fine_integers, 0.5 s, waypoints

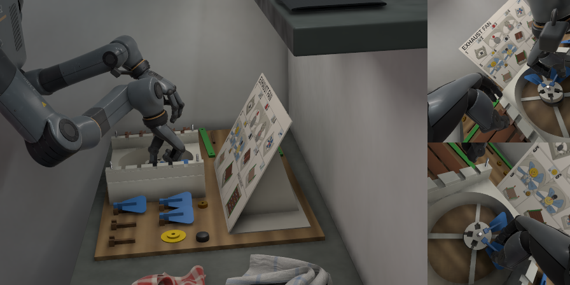R 439 78 71, -38 -10 -92, 90 19 -39, 3, tips 17 31 123, 24 52 124, 6 49 124, -14 43 57. L 454 250 161, 1 0 -100, -96 27 -1, 43, tips 17 -17 124, 26 -77 125, 6 -77 124, -13 -40 67. Base. Camera 496 -1497 741, 5 93 -36, 100 -8 -5
43909,7810,7131,-18062,-22247,4652,306,1711,3114,12335,2394,5192,12352,560,4947,12447,-1355,4286,5670,45364,25012,16091,-18938,24984,-26,4345,1677,-1675,12361,2626,-7674,12451,560,-7667,12442,-1308,-4016,6725,0,0,0

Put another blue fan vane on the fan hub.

46871,9837,6593,-9887,-27933,5753,0,1657,4009,12110,2397,4957,12259,560,4423,12173,-1347,4295,5671,45385,25012,16083,-18939,24986,-24,4363,1602,-1676,12341,2618,-7677,12421,560,-7675,12438,-1310,-4016,6736,5,0,1
